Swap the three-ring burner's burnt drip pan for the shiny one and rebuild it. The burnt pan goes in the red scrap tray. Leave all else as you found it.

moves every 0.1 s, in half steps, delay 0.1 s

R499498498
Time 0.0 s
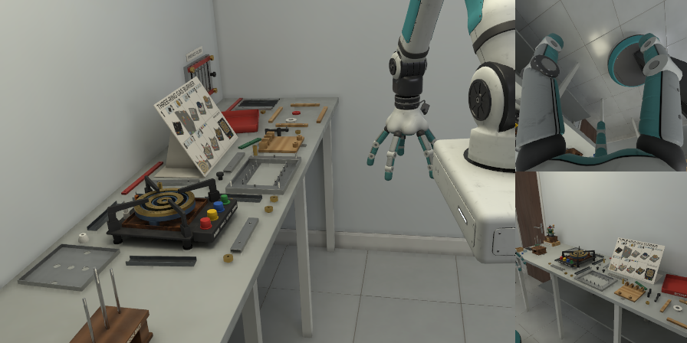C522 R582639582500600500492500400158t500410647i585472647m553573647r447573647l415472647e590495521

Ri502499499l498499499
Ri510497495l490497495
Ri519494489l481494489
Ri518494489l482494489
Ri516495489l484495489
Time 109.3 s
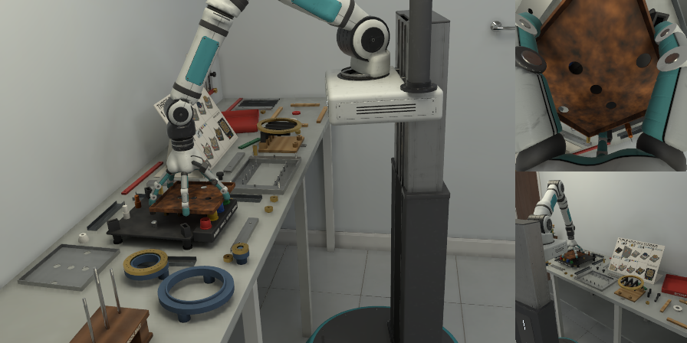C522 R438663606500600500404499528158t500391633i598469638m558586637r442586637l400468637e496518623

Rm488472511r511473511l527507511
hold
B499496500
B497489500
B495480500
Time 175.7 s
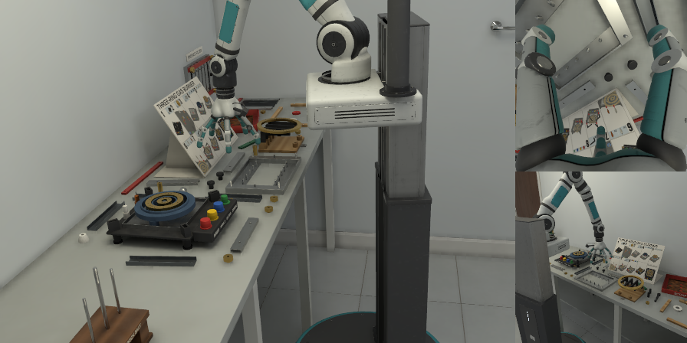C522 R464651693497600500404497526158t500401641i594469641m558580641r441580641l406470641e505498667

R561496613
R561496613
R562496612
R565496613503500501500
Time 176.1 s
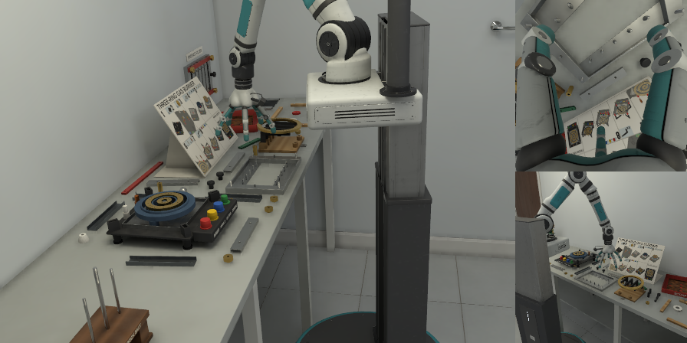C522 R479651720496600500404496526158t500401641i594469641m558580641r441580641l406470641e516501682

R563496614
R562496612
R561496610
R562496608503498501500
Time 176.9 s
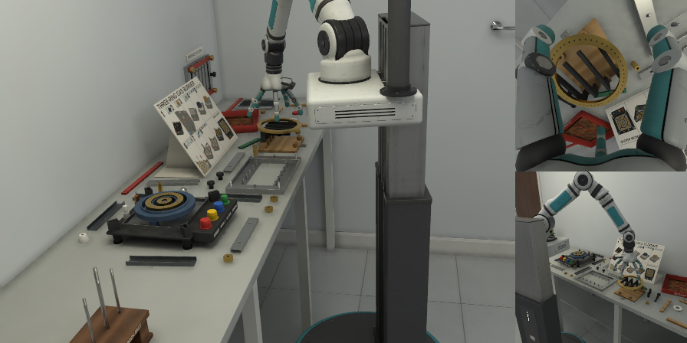C522 R503651763494600501403494525158t500401641i594469641m558580641r441580641l406470641e529510700

R507526512
R503518501
hold
hold
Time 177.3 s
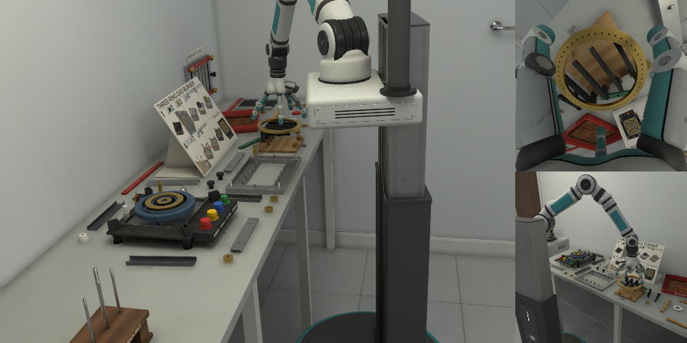C522 R505656768495600501403494525158t500401641i594469641m558580641r441580641l406470641e529515704

hold
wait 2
R500498496
hold
R500498496
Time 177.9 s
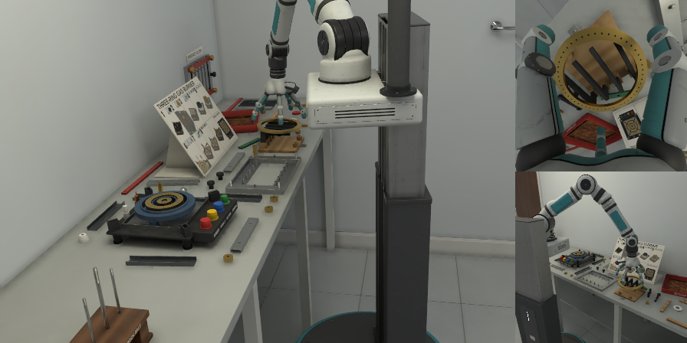C522 R505656768495600502403494525158t500401641i594469641m558580641r441580641l406470641e529515704

hold
hold
R503510498498500501500
R505524497
R503536498
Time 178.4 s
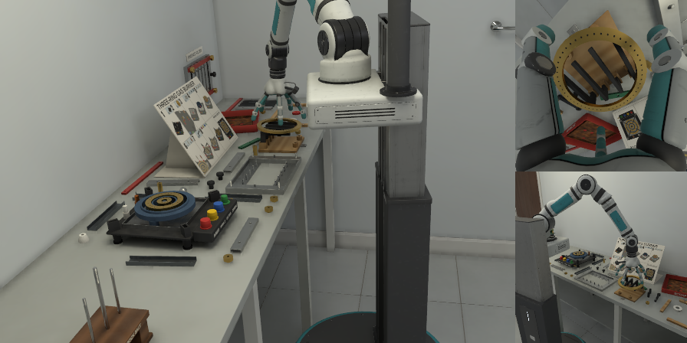C522 R505657767494600501403494525158t500401641i594469641m558580641r441580641l406470641e529516705

R501540497
R501536497
R499526498t500502501i499500501m499499501r501499501l501500501
R501514497t500506503i496502503m497496503r503496503l504501503
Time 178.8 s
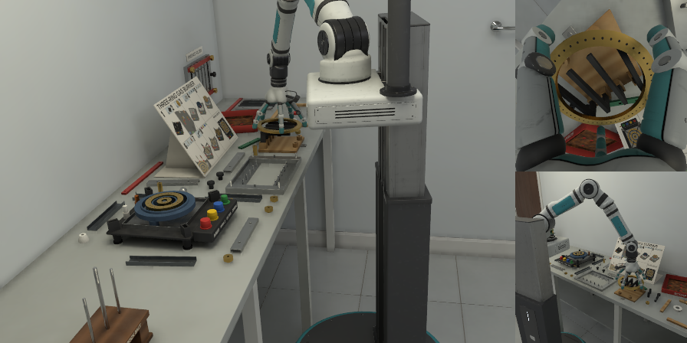C522 R505666767494600501403494525158t500401641i594469641m558580641r441580641l406470641e528522709

Rt500509505i493503505m495493505r505494505l507502505
Rt500511504i490503505m494491505r506492505l510503505
Rt500503501i489504503m494491503r507491503l511504503
Rt500498499i496501502m498498501r502497501l505502502
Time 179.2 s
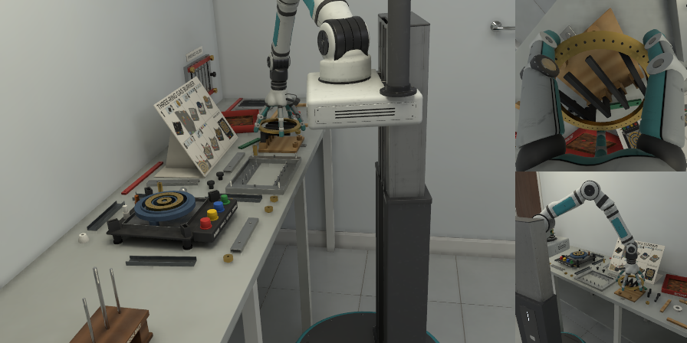C522 R505667767494600501403494525158t500407645i589471645m555576645r445576644l410471645e528522709

Rt500503501i489503504m494492504r506491504l512504504
Rt500511504i481506507m489486506r510486506l519506507
R501496497t500514504i478507507m488483506r512484506l521507507
R499484498m488484506l521507507
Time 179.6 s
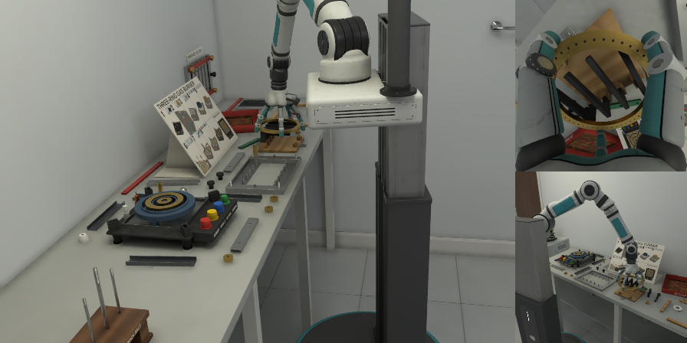C522 R505667767494600501403494525158t500408645i588472645m554574645r446574645l413472645e528522709

R500468500
R502450499r511485506
R500440493l521506506
R492442479
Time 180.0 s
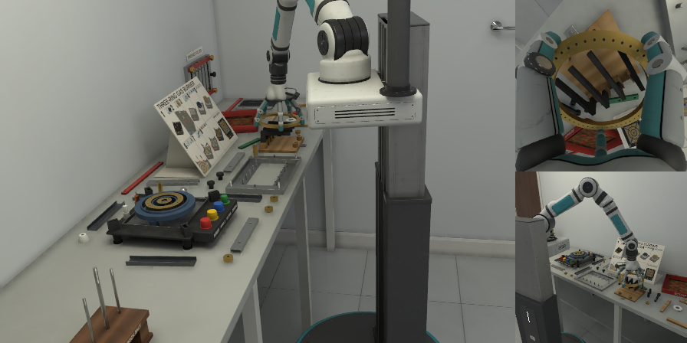C522 R505660767494600501403494525158t500408645i588472645m554574645r447574645l413472645e528518707

R480452463
R466472437
R454488414
R445496395499502498500
